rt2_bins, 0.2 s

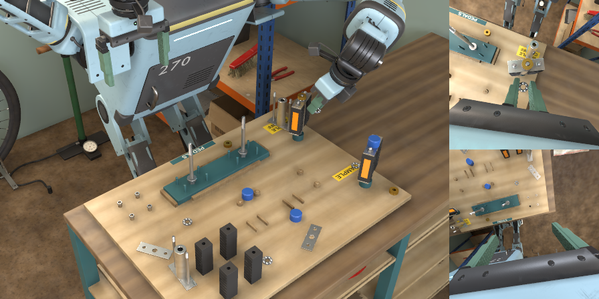R 333 -274 1179, 0 0 -100, 0 -100 0, 110. L 436 131 974, -46 -7 -89, -14 99 0, 20. Base. Camera 1187 -723 1762, -61 47 -64, 61 79 0

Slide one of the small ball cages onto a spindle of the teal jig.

0 128 128 128 128 128 128 0 116 96 148 129 129 113 223 128 128 128
